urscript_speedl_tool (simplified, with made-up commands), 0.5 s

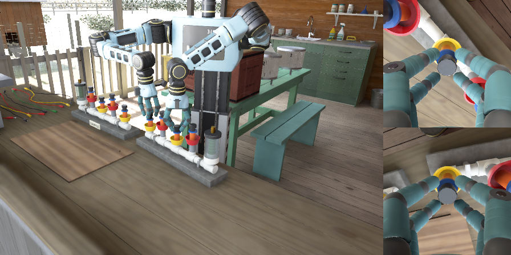R -163 439 1140, 7 100 6, 56 1 -83, 18, tips 18 -17 131, 19 17 131, -19 17 131, -19 -17 131. L -43 439 1015, 0 100 8, 100 0 2, 18, tips 18 17 131, 19 -17 131, -19 -17 131, -19 17 131. Base. Camera 1465, 1 40 92, 100 -3 0

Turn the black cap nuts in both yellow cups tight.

right: speedl(in_tool([-0.001, 0.001, 0.001, -0.01, 0.00, 0.06]), a=5)
right: rq_move(251)
right: set_thumb([0.000, 0.018, 0.002])
right: set_index([0.000, -0.017, 0.001])
right: set_middle([0.000, -0.021, 0.002])
right: set_ring([0.000, 0.019, 0.001])
left: speedl(in_tool([0.000, -0.001, 0.000, 0.00, 0.00, 0.05]), a=5)
left: rq_move(251)
left: set_thumb([0.000, -0.018, 0.000])
left: set_index([0.000, 0.017, 0.000])
left: set_middle([0.000, 0.014, 0.000])
left: set_ring([0.000, -0.014, 0.000])
set_base([0.000, 0.000, 0.000])
